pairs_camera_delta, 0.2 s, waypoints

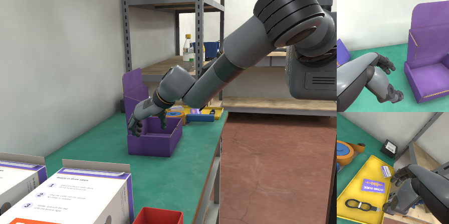R 211 -148 1565, 3 96 26, -89 -10 44, 60, tips 17 9 124, 27 85 125, 6 85 125, -16 85 121. L -55 45 968, 12 69 71, 99 -3 -14, 60, tips 17 -9 124, 27 -85 125, 6 -85 125, -16 -85 121. Base. Camera 1199, -3 -96 -27

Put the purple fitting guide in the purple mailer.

R: position x=+0 y=+0 z=+0 grip=+1 thumb thumb_x=+0 thumb_y=-5 thumb_z=+0 index index_x=+1 index_y=+5 index_z=+1 middle middle_x=+0 middle_y=-10 middle_z=-5 ring ring_x=+0 ring_y=-4 ring_z=+0 | L: position x=+0 y=+0 z=+0 grip=-1 thumb thumb_x=+0 thumb_y=+0 thumb_z=+0 index index_x=+0 index_y=+0 index_z=+0 ring ring_x=+0 ring_y=+0 ring_z=+0 | base forward=+0 left=+0 turn_left=+0.0
